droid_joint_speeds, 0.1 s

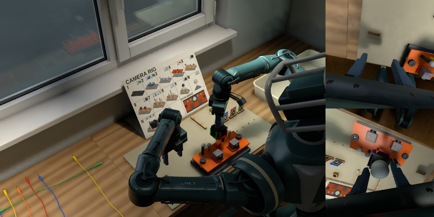R joints 102 16 -86 99 -77 95 -130, 396 2 214, 0 0 -100, -56 83 1, 49. L joints 103 59 -98 117 98 -90 -122, 402 242 160, 0 0 -100, 0 -100 0, 58. Torso joints 300. Base. Camera -318 773 1188, 62 -43 -65, -61 -79 -5

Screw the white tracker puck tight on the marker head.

[-0.12, 0.00, 0.13, -0.02, -0.09, 0.12, -2.06, 0.74, 0.00, -0.01, 0.00, -0.01, 0.00, 0.00, 0.00, 0.48, -0.002, 0.000, 0.000, 0.00]
